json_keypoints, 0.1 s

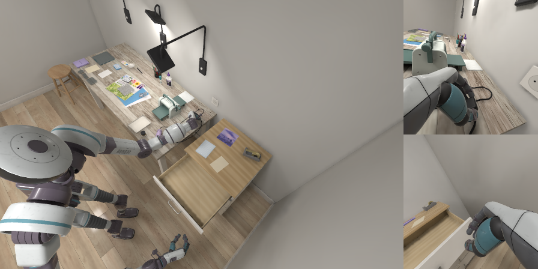R 627 -196 792, 17 82 -55, 98 -20 1, 14, tips 21 41 153, 30 75 155, 6 75 155. L 718 823 799, 53 46 -72, 67 -74 2, 30, tips 21 -32 153, 30 -82 155, 6 -83 155. Camera 681 -316 2176, 4 56 -83, 100 0 6
{"right": {"points": [607.0, -294.2, 857.9, 610.4, -192.4, 792.2, 643.7, -199.1, 792.4], "thumb": [21.4, 41.0, 153.2], "index": [29.8, 75.4, 154.8], "middle": [5.9, 75.2, 154.5]}, "left": {"points": [654.6, 768.0, 884.9, 734.6, 804.3, 799.4, 701.2, 841.4, 798.5], "thumb": [21.3, -31.8, 153.5], "index": [30.4, -81.8, 154.6], "middle": [6.0, -82.5, 154.6]}}

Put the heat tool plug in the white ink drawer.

{"right": {"points": [606.8, -294.4, 858.1, 610.1, -192.5, 792.5, 643.7, -199.2, 792.7], "thumb": [21.5, 40.7, 153.2], "index": [29.7, 74.9, 155.2], "middle": [5.9, 75.2, 154.9]}, "left": {"points": [652.9, 764.2, 929.8, 727.8, 806.1, 844.2, 704.5, 832.1, 843.6], "thumb": [24.5, -62.8, 143.7], "index": [29.7, -61.7, 147.9], "middle": [6.3, -71.2, 150.7]}}
